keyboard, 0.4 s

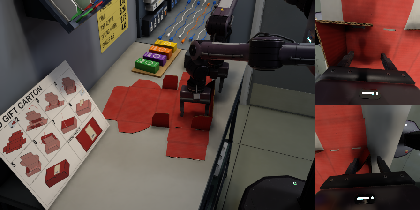R 225 846 1245, -1 100 0, 99 1 -17, 57. L 140 877 1110, 0 100 0, -99 0 17, 83. Base. Camera 891, 0 60 80, 100 1 0

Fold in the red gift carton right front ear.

R> d1 s13 x27
